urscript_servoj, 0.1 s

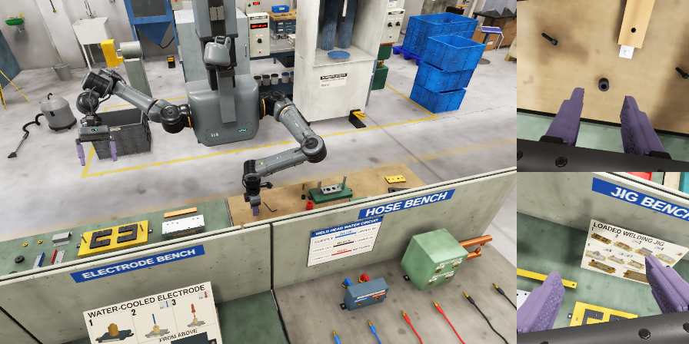R joints 60 135 -30 127 -64 31 -92, 301 -520 1443, 59 -1 -81, 34 -90 26, 94. L joints 80 15 -116 120 -70 -22 102, 269 59 974, 0 1 -100, 100 -3 0, 44. Torso joints 587. Base. Camera 1315 -181 2072, -76 19 -62, 27 96 -3
servoj([1.0455, 2.3594, -0.5273, 2.2222, -1.1173, 0.5497, -1.6096]) # right
rq_move(0) # right
servoj([1.3996, 0.2624, -2.0251, 2.0980, -1.2171, -0.3858, 1.7791]) # left
rq_move(136) # left
set_torso([0.587])
set_base([0.000, 0.000, 0.0000])

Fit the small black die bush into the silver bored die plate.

servoj([1.0473, 2.3593, -0.5288, 2.2225, -1.1168, 0.5505, -1.6098]) # right
servoj([1.3122, 0.2031, -2.0568, 1.9523, -1.1551, -0.4306, 1.6951]) # left
set_base([0.000, 0.000, 0.0003])
